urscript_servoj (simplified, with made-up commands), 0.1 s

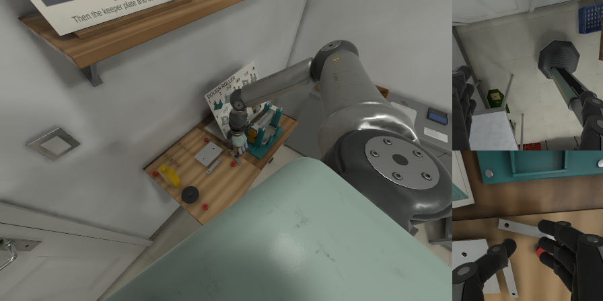R joints 88 56 -123 101 -56 -8 -62, 459 -352 72, 1 0 -100, -97 -26 -1, 26, tips 0 -23 145, 23 21 147, 0 21 147, -23 22 147. L joints 21 147 -8 115 -83 57 -166, 294 469 577, 0 -2 -100, 0 -100 2, 126, tips 0 76 145, 23 -74 147, 0 -74 147, -23 -74 147. Torso joints 932. Base. Head -36 56. Camera 111 -42 766, 45 -33 -83, -59 -81 0
right: servoj([1.5380, 0.9810, -2.1493, 1.7642, -0.9708, -0.1325, -1.0805])
right: rq_move(201)
right: set_thumb([0.000, -0.023, 0.145])
right: set_index([0.023, 0.021, 0.147])
right: set_middle([0.000, 0.021, 0.147])
right: set_ring([-0.023, 0.022, 0.147])
left: servoj([0.3714, 2.5603, -0.1327, 2.0080, -1.4479, 0.9944, -2.9033])
left: rq_move(0)
left: set_thumb([0.000, 0.076, 0.145])
left: set_index([0.023, -0.074, 0.147])
left: set_middle([0.000, -0.074, 0.147])
left: set_ring([-0.023, -0.074, 0.147])
set_torso([0.932])
set_base([0.000, 0.000, 0.0000])
set_head([-0.6257, 0.9819])

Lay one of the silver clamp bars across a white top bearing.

right: servoj([1.5430, 0.9766, -2.1643, 1.7606, -0.9592, -0.1274, -1.4030])
right: rq_move(200)
right: set_middle([0.000, 0.022, 0.146])
left: servoj([0.3718, 2.5593, -0.1330, 2.0088, -1.4475, 0.9935, -2.9026])
set_head([-0.6230, 0.9813])
